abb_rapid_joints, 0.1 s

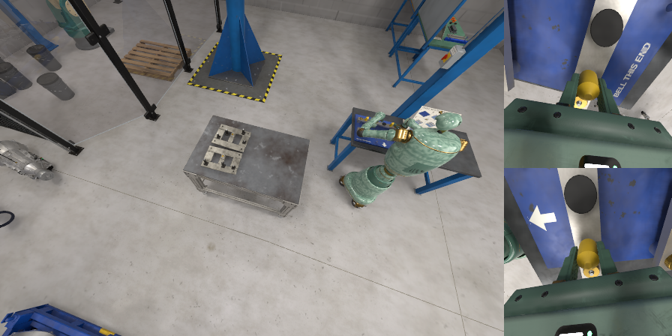R joints 57 13 -67 102 101 -135 34, 417 -24 102, 0 0 -100, 100 0 0, 31. L joints 40 43 -38 110 102 -132 1, 447 270 102, 0 0 -100, -100 0 0, 31. Torso joints 288. Base. Camera -1101 1387 1613, 45 6 -89, 19 -98 3
T_ROB_R: MoveAbsJ [57.3,13.5,-66.6,101.7,101.0,-134.9,33.8], vmax, fine, tool0;
T_ROB_R: g_MoveTo 30.7;
T_ROB_L: MoveAbsJ [40.3,43.3,-37.6,109.8,102.4,-132.4,0.9], vmax, fine, tool0;
T_ROB_L: g_MoveTo 30.7;
Set_torso [288.2];
Set_base [0.0,0.0,0.0];

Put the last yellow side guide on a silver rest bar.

T_ROB_R: MoveAbsJ [56.4,13.3,-66.4,101.1,99.6,-134.3,32.6], vmax, fine, tool0;
T_ROB_R: g_MoveTo 0.0;
T_ROB_L: MoveAbsJ [39.3,42.7,-37.3,109.3,100.8,-131.6,-0.2], vmax, fine, tool0;
T_ROB_L: g_MoveTo 0.0;
Set_base [0.0,0.2,0.0];
